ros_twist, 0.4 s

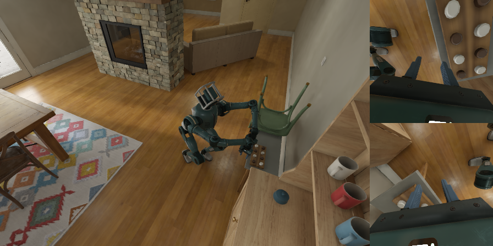R 546 45 680, 1 0 -100, -99 -15 -1, 50. L 492 188 677, 0 0 -100, 100 -3 0, 50. Base. Camera 998 -982 2033, -59 43 -69, 59 81 0

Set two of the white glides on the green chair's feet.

right_twist: {linear: {x: 0.000, y: 0.000, z: 0.000}, angular: {x: 0.00, y: 0.00, z: 0.00}}
right_gripper: {position: 0.050}
left_twist: {linear: {x: 0.000, y: 0.000, z: 0.000}, angular: {x: 0.00, y: 0.00, z: 0.00}}
left_gripper: {position: 0.050}
cmd_vel: {linear: {x: 0.265, y: 0.005}, angular: {z: 0.292}}
